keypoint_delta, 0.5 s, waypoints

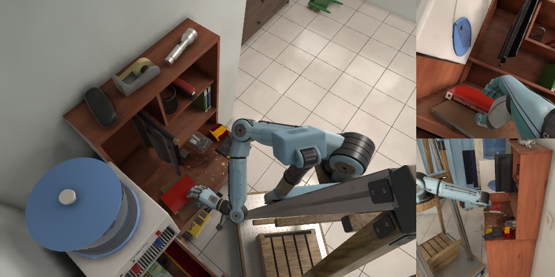R -97 1302 345, -70 69 18, -54 -68 50, 47, tips 15 16 124, 21 77 125, 4 77 125, -13 78 121, -27 80 109. Camera 1357, -2 89 46, 100 2 0

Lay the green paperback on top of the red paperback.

R508491495505505502498499504t500500500i500500500m500500500r501499500l500499499
